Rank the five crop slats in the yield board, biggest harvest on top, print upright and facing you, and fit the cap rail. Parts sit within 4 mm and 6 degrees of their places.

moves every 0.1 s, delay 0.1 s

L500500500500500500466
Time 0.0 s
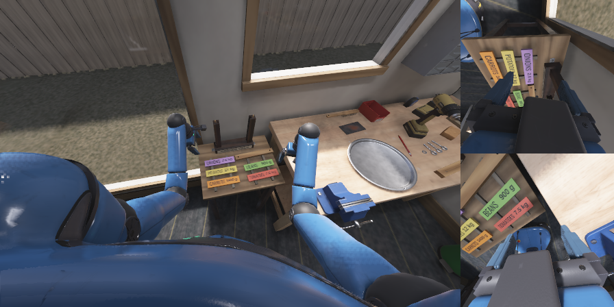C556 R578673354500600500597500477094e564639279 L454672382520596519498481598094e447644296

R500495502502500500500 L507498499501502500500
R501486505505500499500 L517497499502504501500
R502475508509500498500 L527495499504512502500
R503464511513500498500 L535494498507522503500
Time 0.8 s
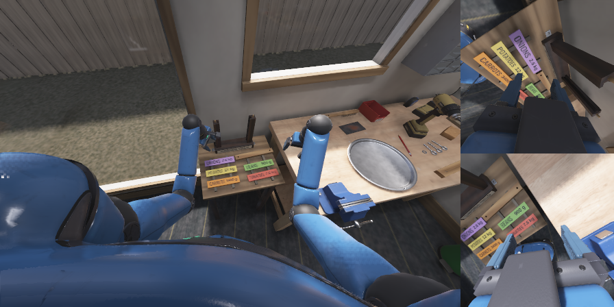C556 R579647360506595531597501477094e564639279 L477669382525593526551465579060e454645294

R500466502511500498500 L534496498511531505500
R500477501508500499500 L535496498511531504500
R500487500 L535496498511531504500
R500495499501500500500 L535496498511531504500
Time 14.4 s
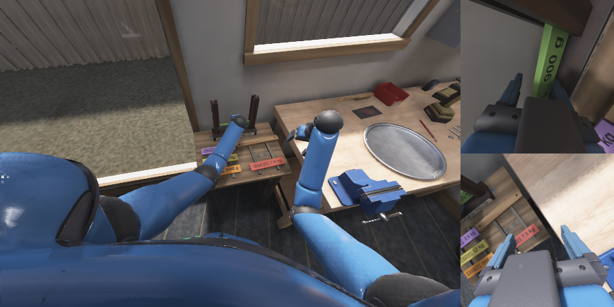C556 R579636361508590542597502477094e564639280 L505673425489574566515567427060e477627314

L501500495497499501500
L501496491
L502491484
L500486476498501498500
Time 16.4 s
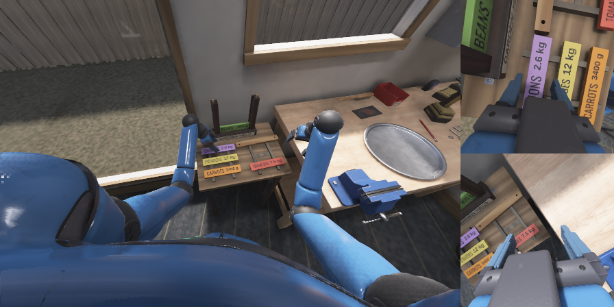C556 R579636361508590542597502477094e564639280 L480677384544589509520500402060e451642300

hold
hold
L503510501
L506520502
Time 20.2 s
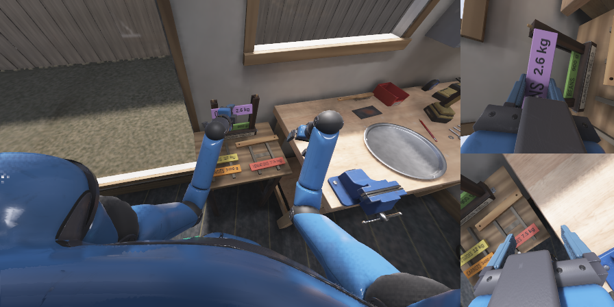C556 R579636361508590542597502477094e564639280 L504622401527529592506595468044e462648286

L507479526518500504500
L505484531517500503500
L502489534515500502500
L499495530509500502500
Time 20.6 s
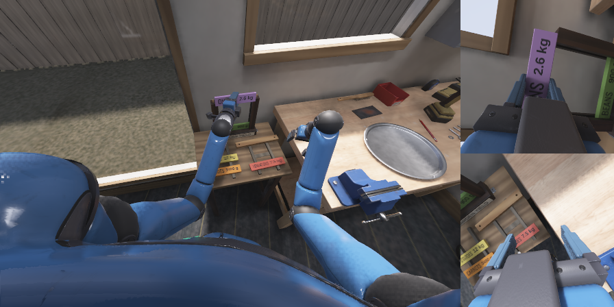C556 R579636361508590542597502477094e564639280 L507613416526503596501600497044e464645292

L497500522504500501500
L497501511
L498500503
hold
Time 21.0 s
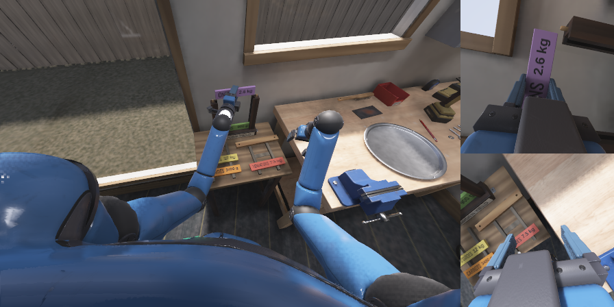C556 R579636361508590542597502477094e564639279 L506613422526499596500600501044e464643295

hold
hold
L501506500499500500500
L501513501
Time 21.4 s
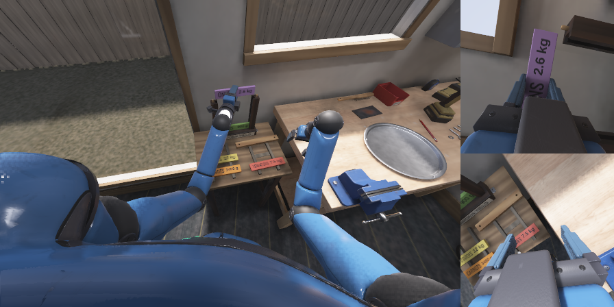C556 R579636361508590542597502477094e564639280 L506614422526500596500600500044e464643296

L501515500
L500514500
L500518500
L500525500
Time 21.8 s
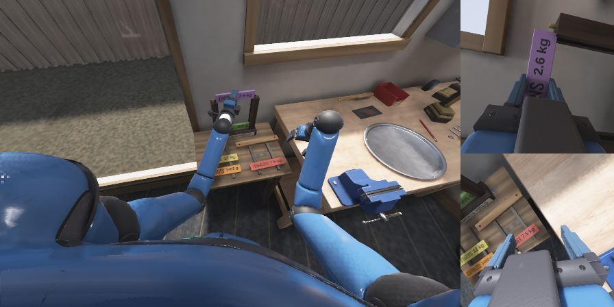C556 R579636361508590542597502477094e564639280 L506622422526500596500600500044e464644294

L500534499
L500541499
L500542500
L499541500
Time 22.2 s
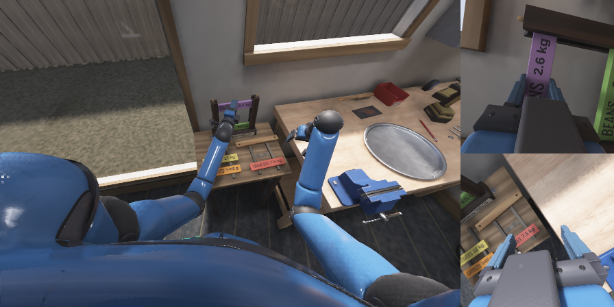C556 R579636361508590542597502477094e564639280 L506639422526500596500600500044e463645291

L500533499
L500523499
L501511500
L500503500
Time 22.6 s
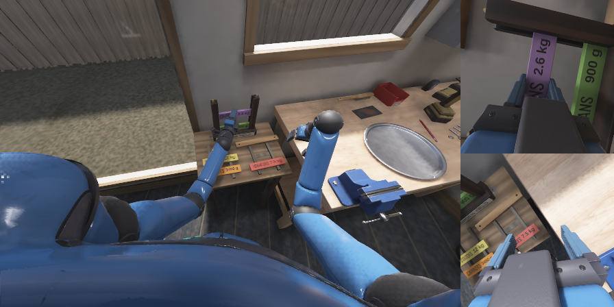C556 R579636361508590542597502477094e564639280 L506649422526500596500600500044e463646291

hold
hold
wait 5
L500499500500500500516
hold
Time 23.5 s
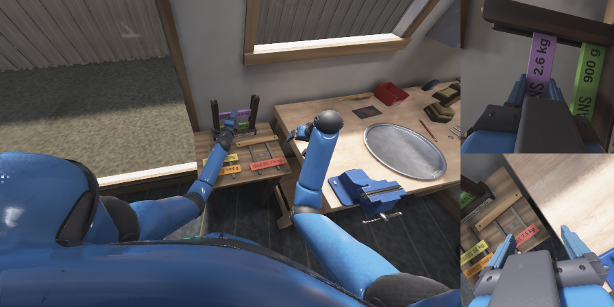C556 R579636361508590542597502477094e564639280 L506650422526501596500600499044e463646291

hold
hold
hold
hold
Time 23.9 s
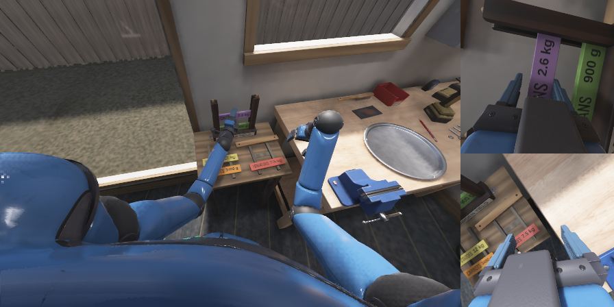C556 R579636361508590542597502477094e564639280 L506650422526501596500600499060e463646291

L499499500498498499500
L499499501494496499500
L499501502489494498500
L499505503485493498500
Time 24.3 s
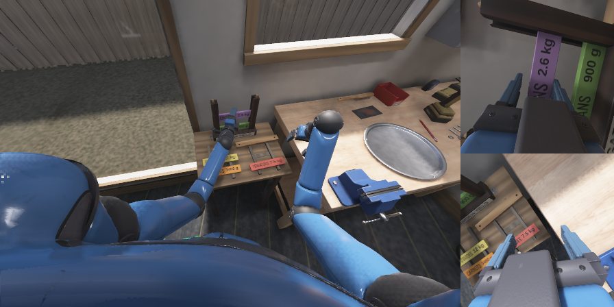C556 R579636361508590542597502477094e564639280 L506650423521509597502600490060e464645291

L500508503484492498500
L499508502483491499500
L498509502483491500500
L499510502483492500500
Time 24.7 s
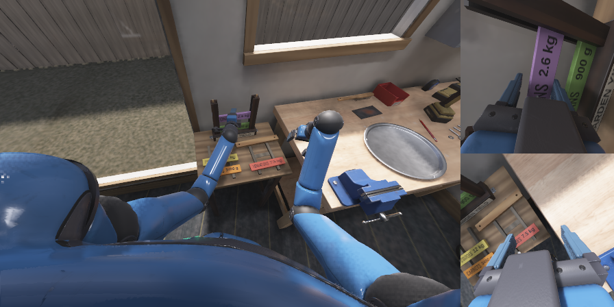C556 R579636361508590542597502477094e564639280 L505654424509533594506594466060e468642296

L499511502482492500500
L499510502482492501500
L499511501483492501500
L499511501483492502500
